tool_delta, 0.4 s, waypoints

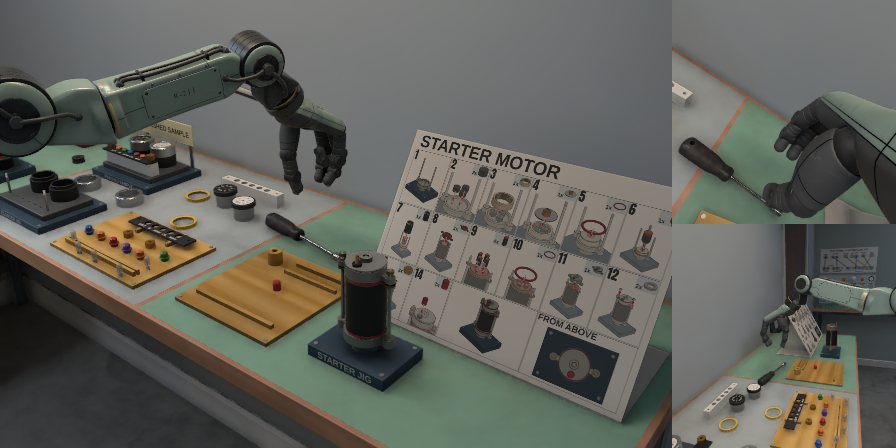R -48 445 1135, 0 100 0, 71 0 70, 42, tips 20 26 148, 31 86 150, 8 87 149, -14 48 80. Base. Camera 580, 0 42 91, 100 1 0

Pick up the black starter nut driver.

R594507566500500508501t500500500i500500500m500500500r500500500 B500500500
